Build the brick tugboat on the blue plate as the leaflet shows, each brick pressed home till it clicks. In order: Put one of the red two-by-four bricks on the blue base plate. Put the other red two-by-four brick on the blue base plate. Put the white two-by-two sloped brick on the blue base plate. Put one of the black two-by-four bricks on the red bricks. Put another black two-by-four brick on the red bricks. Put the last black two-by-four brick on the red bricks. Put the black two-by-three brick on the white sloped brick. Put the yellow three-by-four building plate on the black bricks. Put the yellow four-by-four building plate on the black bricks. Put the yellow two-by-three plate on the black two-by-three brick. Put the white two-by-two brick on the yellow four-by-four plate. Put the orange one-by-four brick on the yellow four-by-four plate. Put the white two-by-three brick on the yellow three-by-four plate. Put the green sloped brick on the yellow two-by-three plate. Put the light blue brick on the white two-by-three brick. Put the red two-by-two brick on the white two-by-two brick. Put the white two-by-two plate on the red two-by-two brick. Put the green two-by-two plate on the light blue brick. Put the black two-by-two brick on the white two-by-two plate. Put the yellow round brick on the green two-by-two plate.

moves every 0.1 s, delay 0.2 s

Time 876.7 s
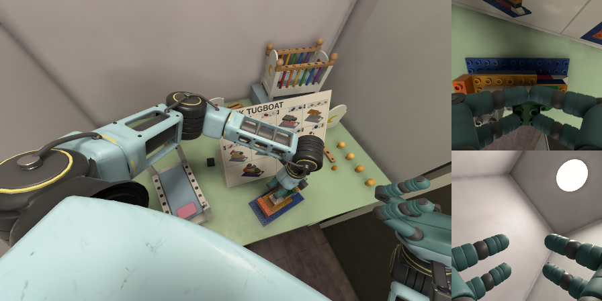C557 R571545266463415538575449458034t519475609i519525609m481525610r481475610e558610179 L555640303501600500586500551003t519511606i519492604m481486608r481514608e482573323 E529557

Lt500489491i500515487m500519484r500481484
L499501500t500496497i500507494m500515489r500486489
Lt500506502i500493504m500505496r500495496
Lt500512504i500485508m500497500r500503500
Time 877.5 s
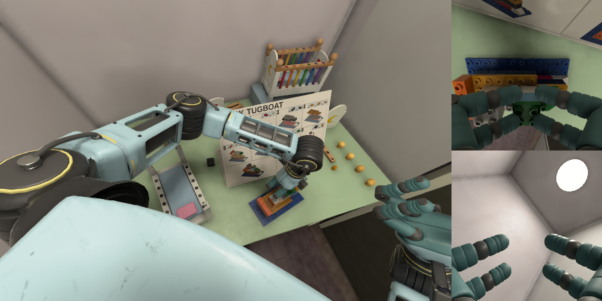C557 R571545266463415538575449458034t519475609i519525609m481525610r481475610e557609179 L555640303501600500586500551015t519517608i519486607m481484608r481515608e482573323 E529557

hold
Lt500499500i500501501r500500501
Lm500500501r500499500
Lm500501500
hold
L500498500
L500495500
L500491499
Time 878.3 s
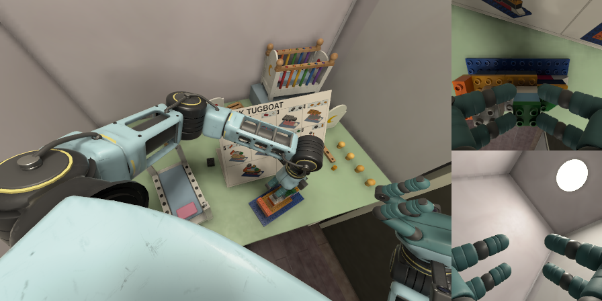C557 R571545266463415538575449458034t519475609i519525609m481525610r481475610e557610179 L555640303501600500586500551020t519518609i519482609m481481609r481518609e482573323 E529557

L500489499
L500491499500500501500
hold
L499498499
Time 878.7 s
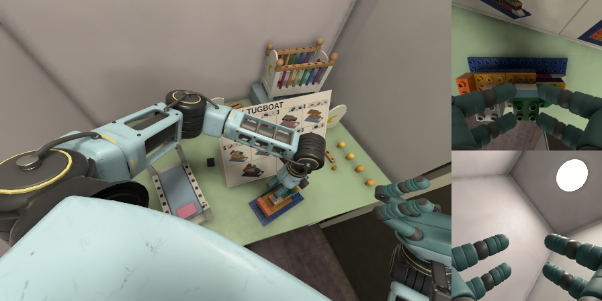C557 R571545266463415538575449458034t519475609i519525609m481525610r481475610e557610179 L555638303501600500586499551019t519518609i519482609m481482609r481518609e482572323 E529557

hold
hold
L499501500
L499499500t500495500i500505500m500505500r500495500
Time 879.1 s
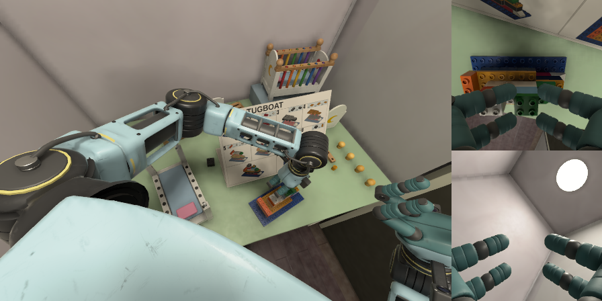C557 R571545266463415538575449458034t519475609i519525609m481525610r481475610e557610179 L555636303500600500586500551019t519518609i519482609m481482609r481518609e482572323 E529557

L496488500500499500500
L490475501500498499500t500495500i500505500m500505500r500495500
L474464504500494499500t500499500i500501500m500501500r500499500
L457458508500489500500t500496497i500506496m500506496r500494496
L441457513500485500500t500498500i500502500m500503500r500498500
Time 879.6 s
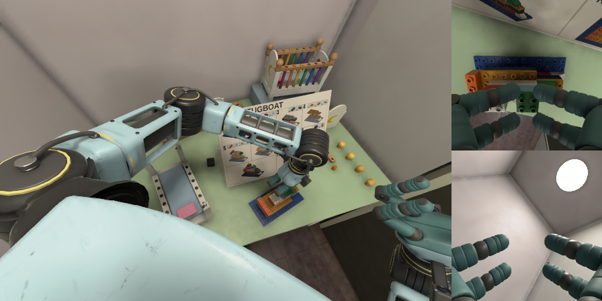C557 R571545266463415538575449458034t519475609i519525609m481525610r481475610e557610179 L554633303500600500586500552010t519513609i519487609m481486609r481514609e481570324 E529557

L432456518500483501500t500497498i500505497m500505497r500495497
L427456522500481501500t500501501i500499501m500499501r500501501
L426456526500481501500t500501501m500499501r500501501
L427457530499480501500i500498502
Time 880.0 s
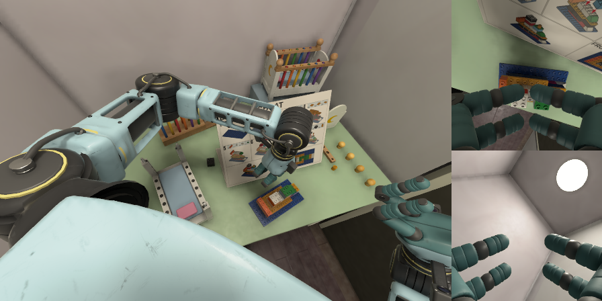C557 R571545266463415538575449458034t519475609i519525609m481525610r481475610e558609179 L538619307501600500578499563004t519510608i519490608m481490608r481510608e465565330 E529557

L429457534499480502500t500500501
L430459539499480502500m500500501r500500501
L432464543500480502500
L434474547500480501500
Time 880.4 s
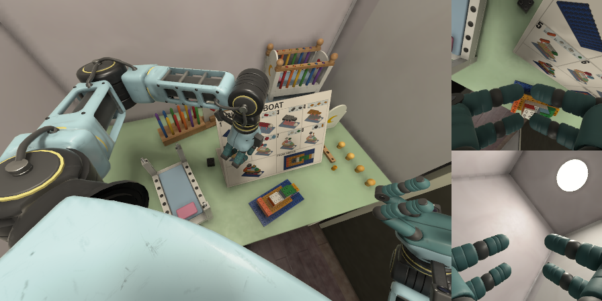C557 R571545266463415538575449458034t519475609i519525609m481525610r481475610e558609179 L515604317502600500562499578006t519511609i519489609m481489608r481511608e439558331 E529557

L439486548500480501500
L449502544500483501500
L461517536500487501500
L475538525500491501500
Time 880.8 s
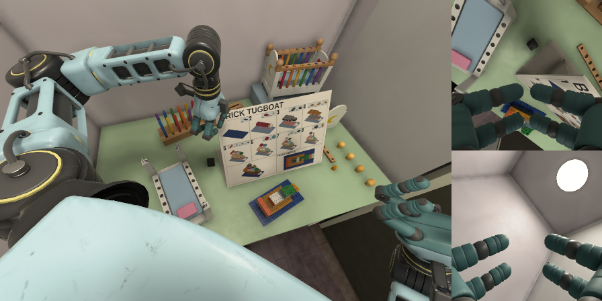C557 R571545266463415538575449458034t519475609i519525609m481525610r481475610e558610179 L494594332501600500543499590006t519511609i519489609m481489609r481511609e418552322 E529557

L485558515e492508492
L493575507e499513497
L497585502e503516500
L499589499
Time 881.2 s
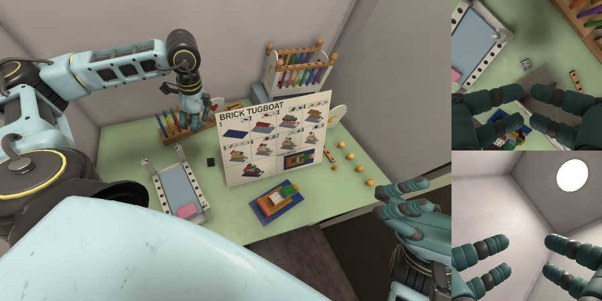C557 R571545266463415538575449458034t519475609i519525609m481525610r481475610e558609179 L484603341500600500532500595006t519511609i519489609m481489609r481511609e411552317 E529557

L499589498
L499583499
L499574499
L500559499
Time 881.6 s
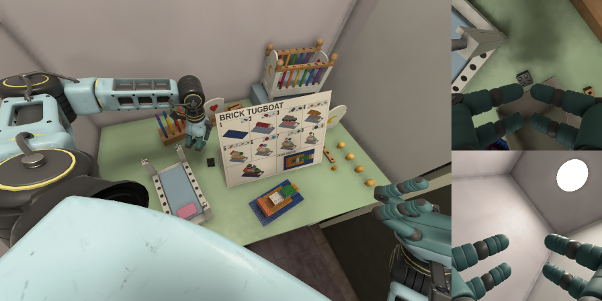C557 R571545266463415538575449458034t519475609i519525609m481525610r481475610e558609179 L483631342500600499531501595006t519511609i519489609m481489609r481511609e413559317 E529557

L500544498
L500527498
hold
hold
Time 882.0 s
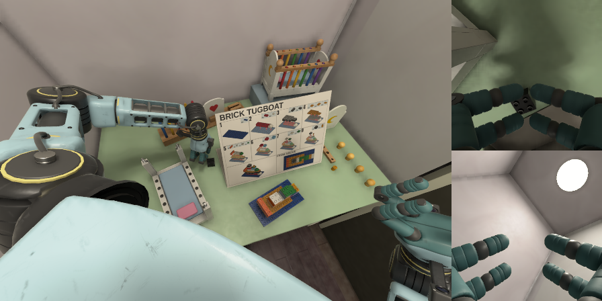C557 R571545266463415538575449458034t519475609i519525609m481525610r481475610e558609179 L483652342500600499531501595006t519511609i519489609m481489609r481511609e418566318 E529557

hold
hold
hold
hold
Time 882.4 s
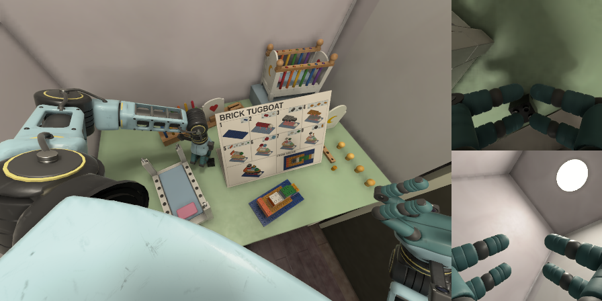C557 R571545266463415538575449458034t519475609i519525609m481525610r481475610e558609179 L483655342500600500531500595006t519511609i519489609m481489609r481511609e418567318 E529557

L501505500
L502509499
L502511499
L501510499
L500508500
Lt500495500i500505500m500505500r500495500
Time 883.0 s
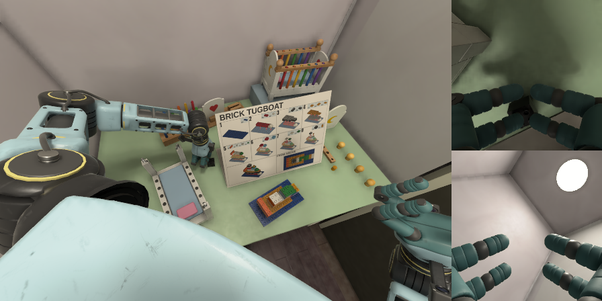C557 R571545266463415538575449458034t519475609i519525609m481525610r481475610e558609179 L483658342500600500531500595006t519511609i519489609m481489609r481511609e419568318 E529557

L500504499
Lt500495500i500505500m500505500r500495500
Lt500499498i500502498m500502498r500498498
L500502500t500499498i500503497m500503497r500496497
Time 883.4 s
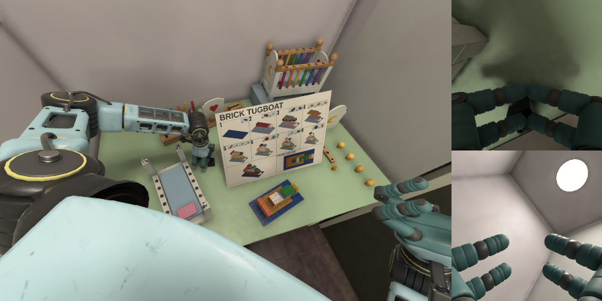C557 R571545266463415538575449458034t519475609i519525609m481525610r481475610e558609179 L483659342500600500531500595000t519507609i519493609m481492609r481508609e420569319 E529557

L498501506500505500500t500500499i500501498m500502498r500498498
L496500513500510501500m500502499
L494499521500518501500
L494499523500523500500
L496500519501524500500
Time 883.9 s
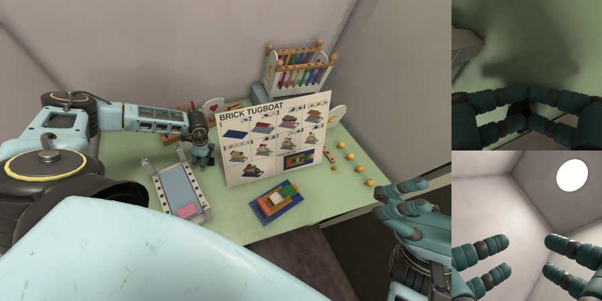C557 R571545266463415538575449458034t519475609i519525609m481525610r481475610e558609179 L483659344500600500535500594000t519507609i519493608m481492609r481508609e420569319 E529557

L498501512501520500500
L499501506501513500500
L500502502
Lt500501500i500499500m500500499r500500499
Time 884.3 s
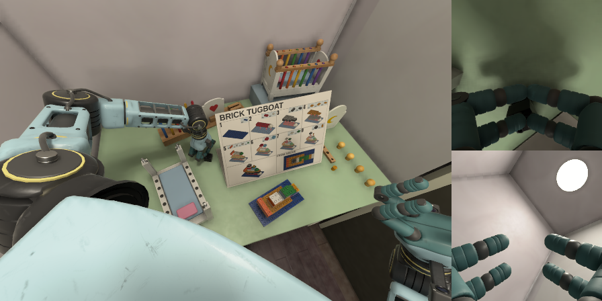C557 R571545266463415538575449458034t519475609i519525609m481525610r481475610e558609179 L481659350500600500557500582000t519507609i519493608m481492609r481508609e421569320 E529557

L500501500t500504500i500496500m500498500r500503500
Lt500505500i500495500m500496500r500504500
Lm500496501r500504501
Li500497501
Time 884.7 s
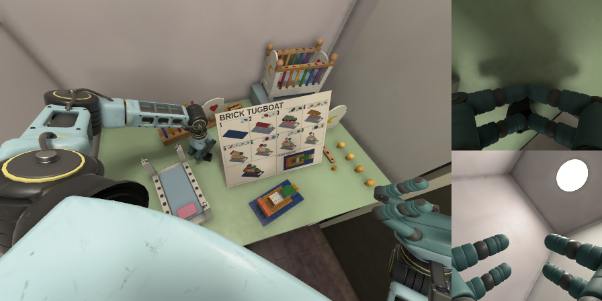C557 R571545266463415538575449458034t519475609i519525609m481525610r481475610e558609179 L481659351500600500562500579002t519509609i519491609m481491608r481509609e421569320 E529557

hold
L500501499m500499500r500501500
Lt500501500
hold
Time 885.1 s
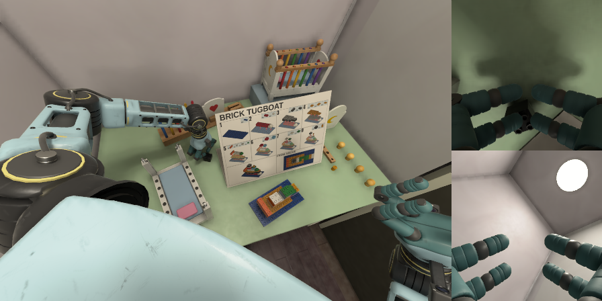C557 R571545266463415538575449458034t519475609i519525609m481525610r481475610e558609179 L481659351500600500562500579008t519512609i519488609m481488609r481512609e421569320 E529557

hold
L500497499t500501500i500499500m500499500r500501500
L500491499t500504500i500495500m500495500r500505500e498492502
L500480499e495488501
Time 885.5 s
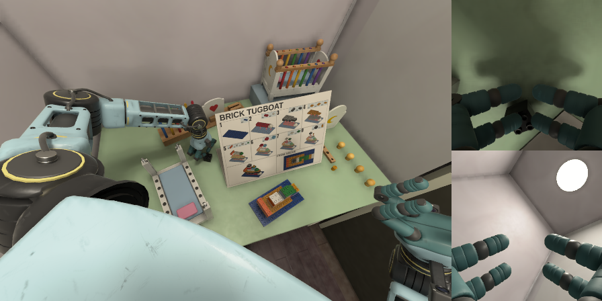C557 R571545266463415538575449458034t519475609i519525609m481525610r481475610e558609179 L481659351500600500562500579009t519513609i519487609m481487609r481513609e421569320 E529557

L500467500
L500448500
L500433500
L500426498499498500500
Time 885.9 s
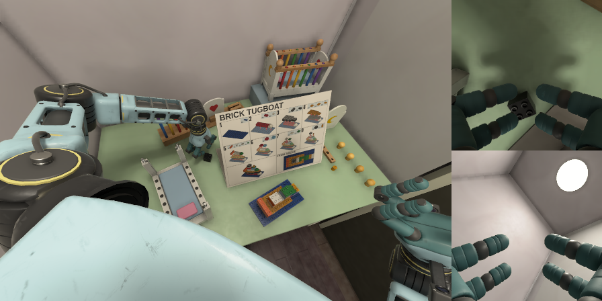C557 R571545266463415538575449458034t519475609i519525609m481525610r481475610e558610179 L481652351500600501561499579018t519517609i519483609m481483609r481517609e419565320 E529557

L500429496499494500500
L500445492499483500500
L501466489499474500500
L501491487499468501500
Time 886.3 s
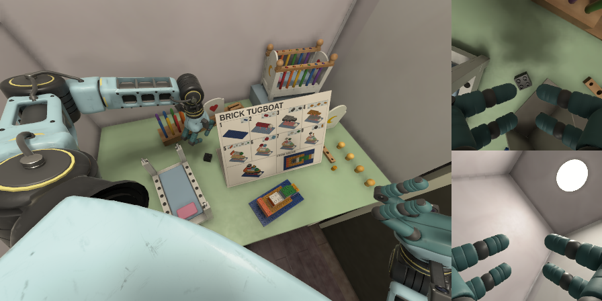C557 R571545266463415538575449458034t519475609i519525609m481525610r481475610e558609179 L481626350501600501556499583018t519517609i519483609m481483609r481518609e413557317 E529557

L501514488499470501500
L501541491500478500500
L501562495500487500500
L500571498
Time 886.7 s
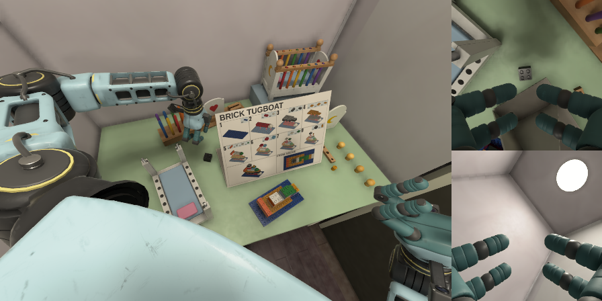C557 R571545266463415538575449458034t519475609i519525609m481525610r481475610e558609179 L482626347500600500529500596018t519517609i519483609m481483609r481518609e412556317 E529557

L500568499e515521506
L500556499e513517505
L500542499
L500525499
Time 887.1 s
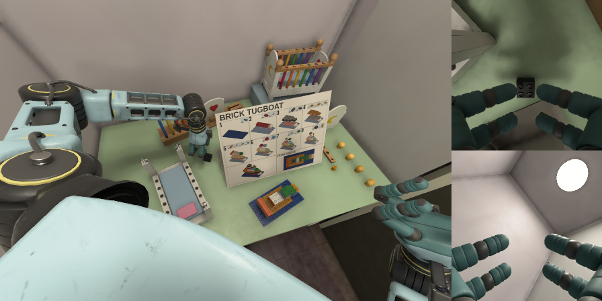C557 R571545266463415538575449458034t519475609i519525609m481525610r481475610e558609179 L482647346500600500521500598018t519517609i519483609m481483609r481518609e416563318 E529557

hold
hold
hold
hold
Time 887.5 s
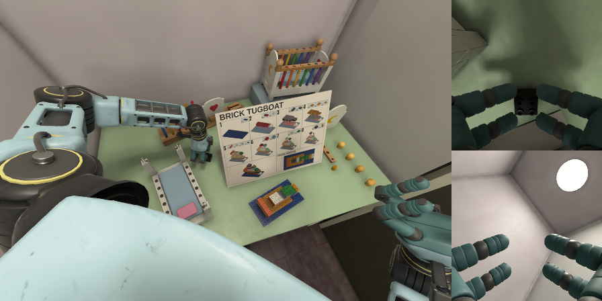C557 R571545266463415538575449458034t519475609i519525609m481525610r481475610e558609179 L482655346500600500522500598018t519517609i519483609m481483609r481518609e419566319 E529557

hold
L500506499
L499510499500499500500
L499512499
L499510499
L500508499
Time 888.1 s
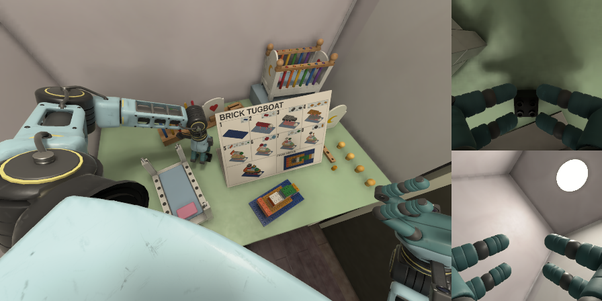C557 R571545266463415538575449458034t519475609i519525609m481525610r481475610e558609179 L482656346500600500522500598018t519517609i519483609m481483609r481518609e419567319 E529557

L500506499
hold
hold
hold
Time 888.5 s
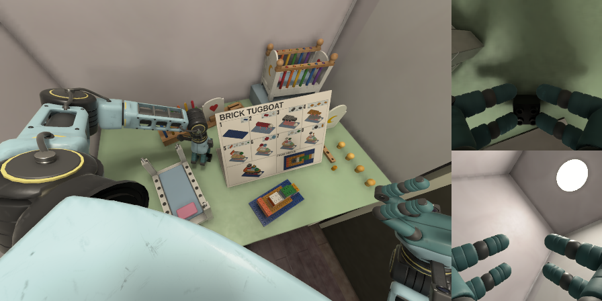C557 R571545266463415538575449458034t519475609i519525609m481525610r481475610e558609179 L482659346500600500521500598018t519517609i519483609m481483609r481518609e420568319 E529557

Lt500495500i500505500m500505500r500495500
hold
Lt500495500i500505500m500505500r500495500
Lt500501500i500501499m500501500r500499500
Lt500498498i500505496m500506496r500494496
